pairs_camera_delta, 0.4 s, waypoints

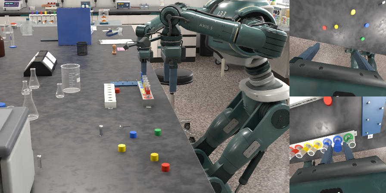R -5 -111 2146, 1 96 29, -10 -29 95, 34. L 79 -44 1374, 0 95 30, -9 -30 95, 110. Base. Camera 613, 0 -96 -29

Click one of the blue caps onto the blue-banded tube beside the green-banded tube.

R: position x=-2 y=-18 z=-5 grip=-1 | L: position x=+0 y=+0 z=+0 | base forward=+0 left=+0 turn_left=+0.0
